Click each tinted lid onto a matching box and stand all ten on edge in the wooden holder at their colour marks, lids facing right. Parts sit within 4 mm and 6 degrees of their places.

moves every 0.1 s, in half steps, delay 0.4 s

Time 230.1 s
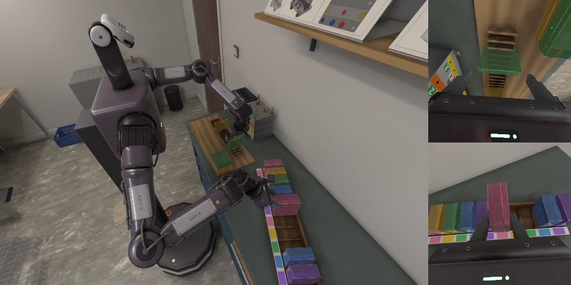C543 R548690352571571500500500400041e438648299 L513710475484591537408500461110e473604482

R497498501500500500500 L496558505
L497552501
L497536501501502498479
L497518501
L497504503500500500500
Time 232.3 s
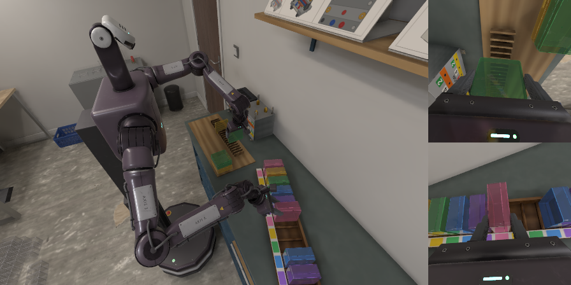C543 R552707352571571500500500400041e441650301 L513698473494597525408504462098e466591500

R500518500 L465492449442508467500
R498516499 L461494450441508468500
R496512501 L454500450441508470500e402556548
R494508500 L447512445440510477500
R496504499 L444526444441510481500
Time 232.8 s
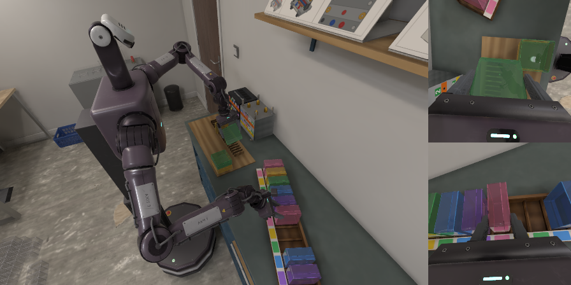C543 R554714352571571500500500400041e442652303 L506692461526593473409514461098e438598532

R498502499500500500500 L450552455451506489500
L460574469463504495500
L476572483479504499500
L489556494
L496530499
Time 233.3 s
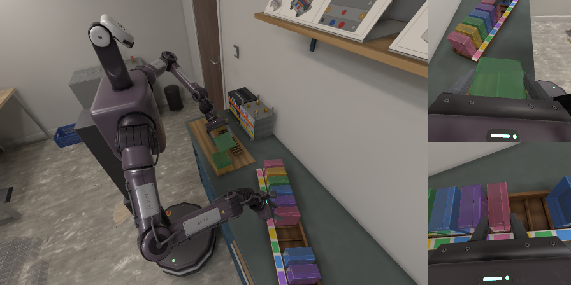C543 R553716352571570500500500400041e442653304 L493695447539558428409513461098e419614539

hold
L497502501
hold
R498502499500500500510 L498502499
R498502499500500500504 L498514499502500501500e513504494
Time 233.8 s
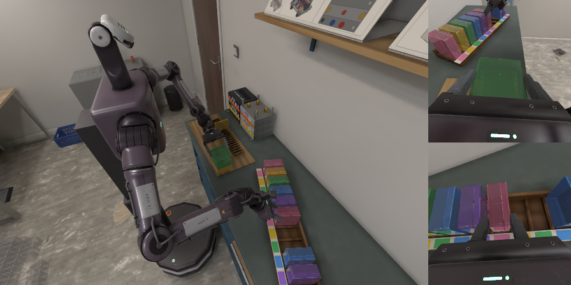C543 R553716352571571500500500400041e442653304 L489709443538548421408509461098e422622536

L498526499504500501500e519510490
L498524499e513510492
L500518500
L501508504
L500502511
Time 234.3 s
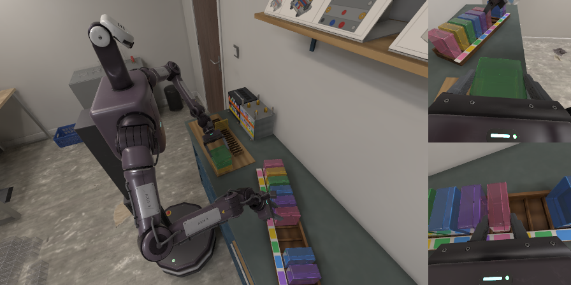C543 R553716352571570500500500400042e442653304 L489711443538549421408509461098e424623535

L500504511495500502500
R496496501 L500508506488500504500
R485486501 L499510502485500505500
R468470499 L499510502485500505500
R450452503498496495500 L496506499
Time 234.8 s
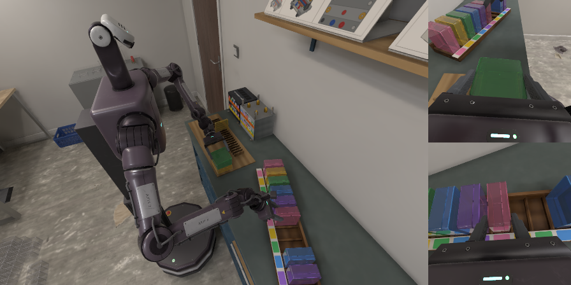C543 R553717352571571500500500400045e442653304 L489715445538549421408508461098e425624535

R436442513494490487515 L494504494
R430446536489478477500 L494510494502500501500
R432458559484468469500 L496518499
R440470566481462464500 L499526504506500502500
R447476566480462461500 L499532504
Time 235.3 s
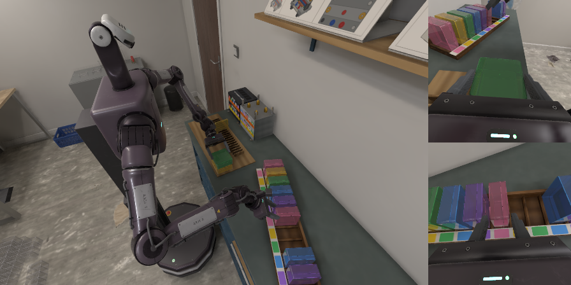C543 R545709353573569501503498400045e436644297 L490718445536542417408500461098e425628533

R453480566479462458500 L498534506509498503500
R457484566479460457500 L497536503509498503500
R458484564479460457500
R456484563479460458500 L496530505
R456486563480460461500 L497508503504498501500
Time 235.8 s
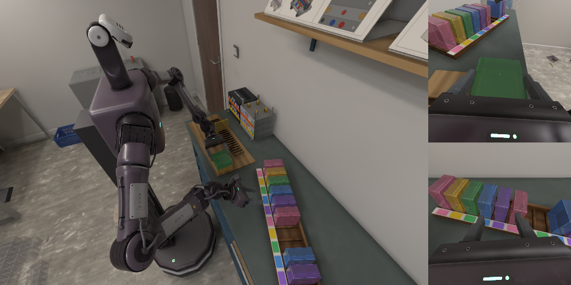C543 R528699369587545518530478407060e433642295 L489719444535542416408500461098e426630532

R457488561481460459500 L497484503500498500500
R454486562481458459500 L497466503e492476512
R448484562479458458500 L497448501e493466514
R445484559479460458500 L494428498
R445486559480460461500 L495410502501498498500
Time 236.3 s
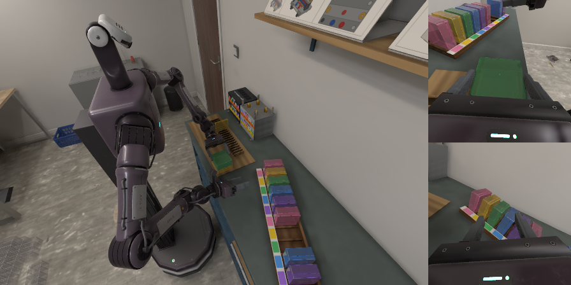C543 R516696387587516546547445430060e431645297 L489719444535543417408500461098e425629533

R446488561480458461500 L498396525501488498500
R446490563480458461500 L500398549498478499500
R444490567480460461500 L499422570498476499500
R445492572480460461500 L496450582498480499500
R448494579480460461500 L496474571498486499500
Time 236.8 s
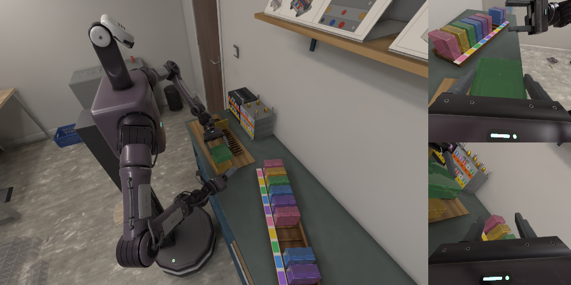C543 R502692404566498575541417462060e436645297 L489700445538543418409501458098e416617539

R455494584481462464500 L496488547500492500500
R469496587484468469500 L500496523500496500500
R480498584488476474500
R492498569492486487500
R502498547
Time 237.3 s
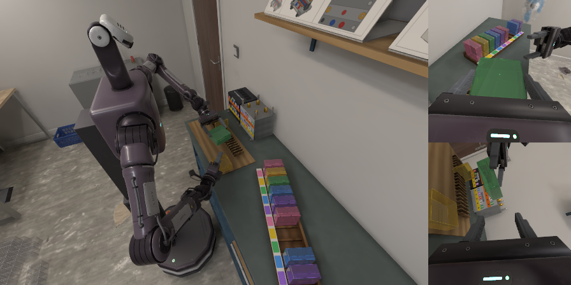C543 R488690424531496595514401491060e446647300 L489685464552542426418500442098e395610542

R500498523
R498498506
hold
hold
hold
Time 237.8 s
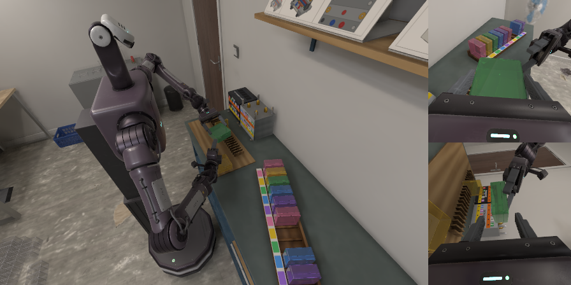C543 R486689443517500599500400500060e452655309 L489685466553542426419500442098e395610542

hold
R499500497 L499498497
R499500496
hold
hold
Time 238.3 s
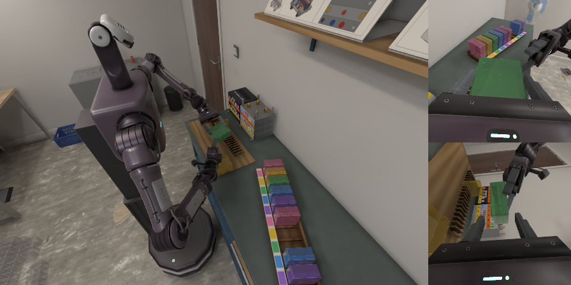C543 R486689443517500599500400500060e452655309 L489685466553542426419500442098e395610542

L499498497
hold
R500500511
R504500531
R505500544502500501500
R506500549
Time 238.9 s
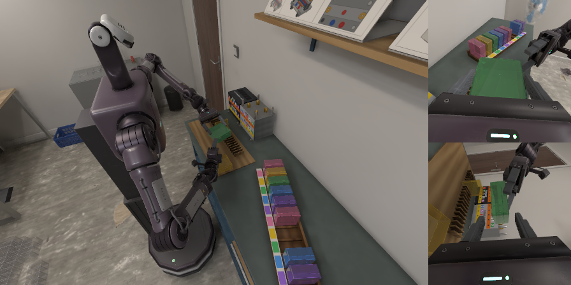C543 R486690443517500599500400500060e452654309 L489685465553542426419500442098e395610542

R506500538500500500477
R500498517
hold
R498498495
hold
